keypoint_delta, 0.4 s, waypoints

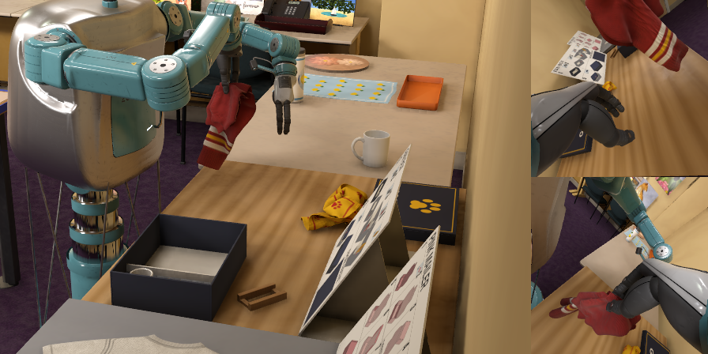R -79 568 1994, 0 100 0, 23 0 97, 6, tips 16 29 125, 20 49 125, 5 51 126. L 60 714 2117, 0 100 0, -10 0 100, 40, tips 15 -20 124, 21 -74 125, 4 -74 125. Base. Camera 865, 1 38 93, 100 -2 0

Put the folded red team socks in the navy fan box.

R483495349502500506499501495t503532488i499482492m501491495 L500500500500500504500500496t500500500i500500500m500500500
